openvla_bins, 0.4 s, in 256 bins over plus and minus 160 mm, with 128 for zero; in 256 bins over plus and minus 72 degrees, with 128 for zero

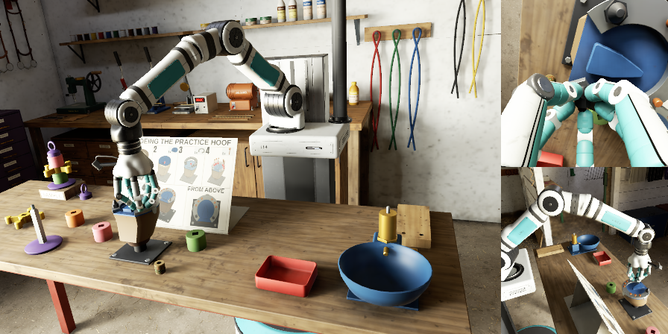R -301 100 1094, 8 94 34, 85 -24 46, 22, tips 0 -18 145, 14 -4 146, 12 15 146, -11 16 146, -18 -6 147. Base. Camera 596, -9 -94 -33

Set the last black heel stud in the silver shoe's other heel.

128 127 128 128 127 127 37 128 125 129 129 127 129 126 127 128 127 128 128 131 129 127 128 128 128
